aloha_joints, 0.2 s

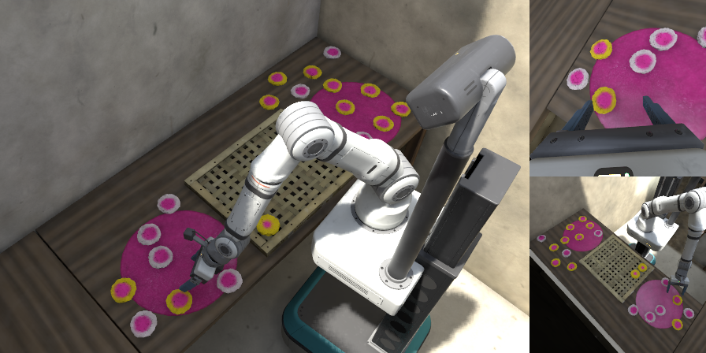R joints -61 38 121 53 -17 -18, 377 466 94, 45 34 -83, 43 -89 -13, 90. Torso joints 544. Base. Camera -155 822 1360, 36 -47 -80, -79 -62 1
[-1.064, 0.657, 2.105, 0.930, -0.289, -0.315, 0.82, 0.544, 0.000, 0.000, 0.000]

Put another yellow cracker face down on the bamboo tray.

[-1.138, 0.722, 2.061, 0.913, -0.441, -0.345, 0.82, 0.544, 0.000, 0.000, 0.000]
